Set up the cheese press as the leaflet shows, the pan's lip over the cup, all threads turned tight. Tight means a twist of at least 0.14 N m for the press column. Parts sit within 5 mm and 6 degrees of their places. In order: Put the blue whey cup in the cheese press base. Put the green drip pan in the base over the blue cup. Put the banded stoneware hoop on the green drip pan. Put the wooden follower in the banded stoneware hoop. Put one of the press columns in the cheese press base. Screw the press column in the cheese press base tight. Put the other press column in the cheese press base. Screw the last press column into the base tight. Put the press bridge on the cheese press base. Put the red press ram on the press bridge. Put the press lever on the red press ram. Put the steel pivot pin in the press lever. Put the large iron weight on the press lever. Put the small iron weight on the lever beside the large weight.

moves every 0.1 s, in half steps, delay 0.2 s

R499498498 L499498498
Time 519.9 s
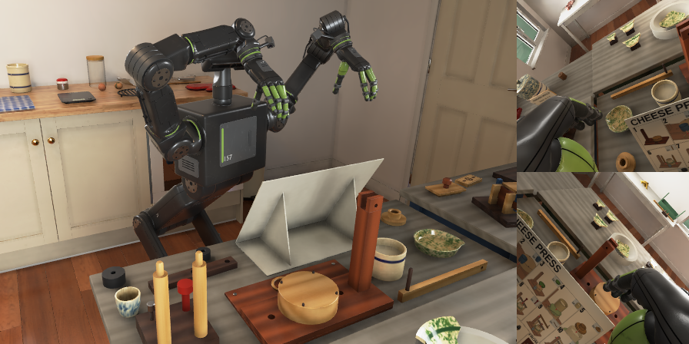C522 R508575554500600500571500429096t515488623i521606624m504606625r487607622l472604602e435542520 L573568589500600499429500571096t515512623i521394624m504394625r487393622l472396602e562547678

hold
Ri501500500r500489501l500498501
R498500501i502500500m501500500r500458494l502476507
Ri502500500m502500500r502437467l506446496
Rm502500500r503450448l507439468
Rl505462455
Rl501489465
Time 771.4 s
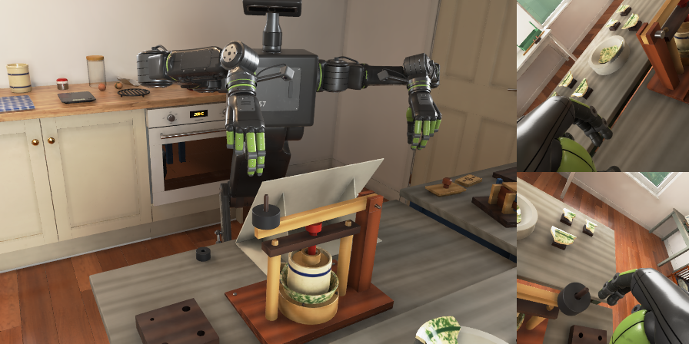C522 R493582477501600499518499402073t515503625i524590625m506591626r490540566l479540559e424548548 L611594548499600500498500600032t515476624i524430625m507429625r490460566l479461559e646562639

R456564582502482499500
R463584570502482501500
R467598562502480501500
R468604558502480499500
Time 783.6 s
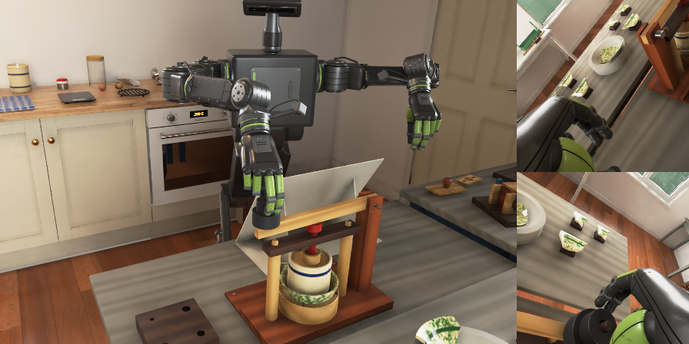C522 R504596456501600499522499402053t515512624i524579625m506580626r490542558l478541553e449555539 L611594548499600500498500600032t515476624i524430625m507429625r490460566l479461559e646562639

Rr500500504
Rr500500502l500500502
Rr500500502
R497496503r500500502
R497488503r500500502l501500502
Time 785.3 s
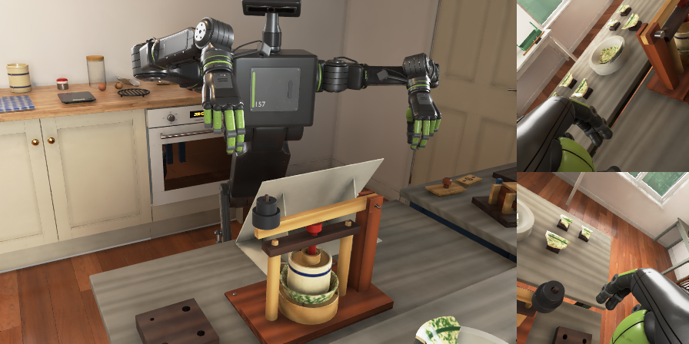C522 R484568468502600499522499402057t515511624i524582625m506583625r490540566l479539560e430543547 L611594548499600500498500600032t515476624i524430625m507429625r490460566l479461559e646562639

hold
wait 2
R496498501
R494498502
hold
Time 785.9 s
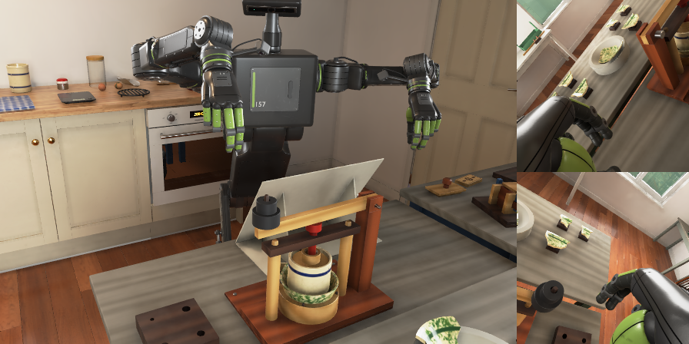C522 R484567468501600499522499402057t515511624i524582625m506583625r490540566l479539560e430542547 L611594548499600500498500600032t515476624i524430625m507429625r490460566l479461559e646562639

hold
hold
hold
hold
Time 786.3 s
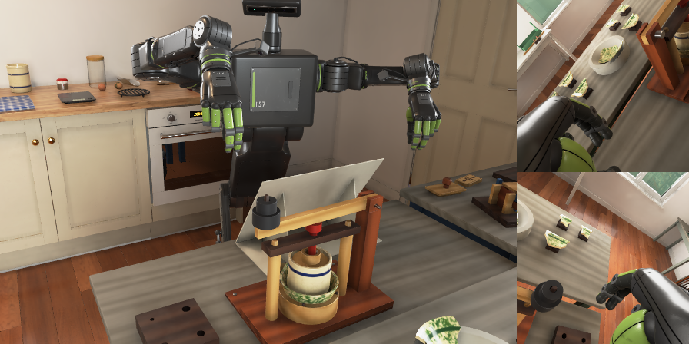C522 R484567468501600499522499402057t515511624i524582625m506583625r490540566l479539560e430542547 L611594548499600500498500600032t515476624i524430625m507429625r490460566l479461559e646562639

hold
hold
hold
hold
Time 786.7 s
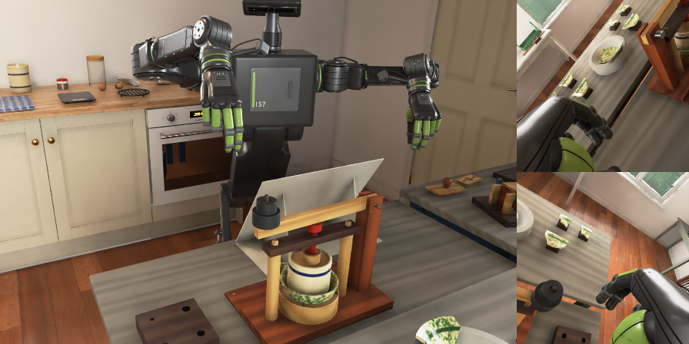C522 R484567468501600499522499402057t515511624i524582625m506583625r490540566l479539560e430542547 L611594548499600500498500600032t515476624i524430625m507429625r490460566l479461559e646562639

hold
R499498502
done
